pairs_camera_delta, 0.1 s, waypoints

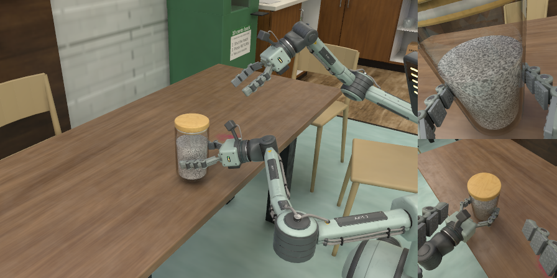R 85 -145 1165, -76 64 7, -18 -32 93, 116. L -58 50 1212, -92 9 37, 30 -44 85, 97. Camera 685, 1 -89 -46

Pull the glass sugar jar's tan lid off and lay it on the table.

R: position x=-39 y=+21 z=+1 rotation rx=+4.3 ry=+6.3 rz=-0.1 | L: position x=+22 y=-12 z=+27 rotation rx=+0.2 ry=+0.5 rz=+0.4 grip=-10
